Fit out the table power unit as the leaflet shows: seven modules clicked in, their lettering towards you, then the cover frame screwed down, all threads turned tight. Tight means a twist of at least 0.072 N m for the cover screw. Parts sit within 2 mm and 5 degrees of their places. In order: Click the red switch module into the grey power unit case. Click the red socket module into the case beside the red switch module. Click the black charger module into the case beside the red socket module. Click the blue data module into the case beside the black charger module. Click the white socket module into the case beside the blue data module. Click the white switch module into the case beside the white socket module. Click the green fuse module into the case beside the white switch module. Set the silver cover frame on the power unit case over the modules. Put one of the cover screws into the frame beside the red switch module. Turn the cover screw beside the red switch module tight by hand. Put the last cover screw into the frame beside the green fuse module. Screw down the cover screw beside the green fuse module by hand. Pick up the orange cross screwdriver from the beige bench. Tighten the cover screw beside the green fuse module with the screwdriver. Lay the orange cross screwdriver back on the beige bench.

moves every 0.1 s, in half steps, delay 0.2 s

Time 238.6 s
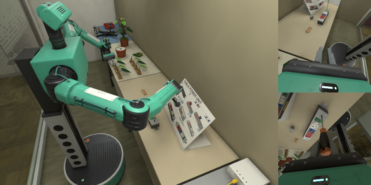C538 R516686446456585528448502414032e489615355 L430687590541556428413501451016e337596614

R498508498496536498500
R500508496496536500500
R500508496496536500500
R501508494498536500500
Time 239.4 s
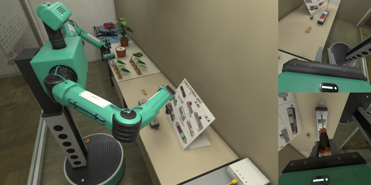C538 R516686446476585548412501453032e481613343 L430687590541556428413501451016e337596614

R498508496496536500500
R499508492498536500500
R499508492498536500500
R498508496496536500500
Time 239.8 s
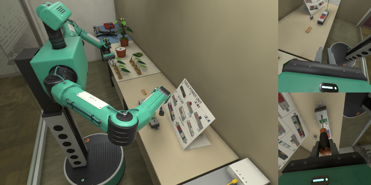C538 R516686446490585552402501479032e478611339 L430687590541556428413501451016e337596614

R496510496496530500500
R500508496496516502500
hold
hold
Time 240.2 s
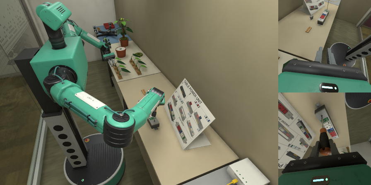C538 R516686446503584554400502502032e477609337 L430687590541556428413501451016e337596614

hold
R499486494498494500500
R497474494496482500500
R496476496494458499500
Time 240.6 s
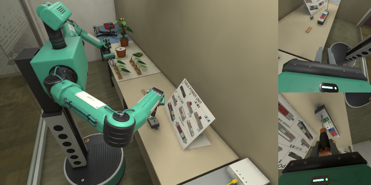C538 R517686446502584554400501502032e477609337 L430687590541556428413501451016e337596614

R496490500494434499500
R498496500496422502500
R500496498498416502500
R496498496500414500500
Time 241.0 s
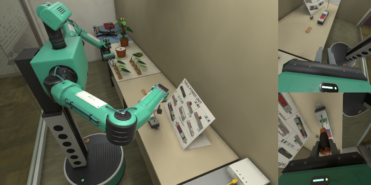C538 R516682445483587547406500465032e481611343 L430687590541556428413501451016e337596614

R496498498500412500500
R496500496500412500500
R496500496500414500500e540498583
R498500496500414500500
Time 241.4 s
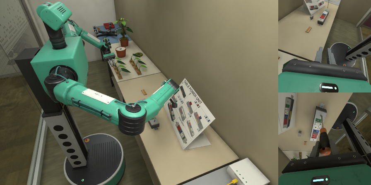C538 R516682445456586526447499415032e490613357 L430687590541557428413501451016e337596614

R498498500498414500500
R496500500498414500500
R498500496500414500500
R498498496500418500500
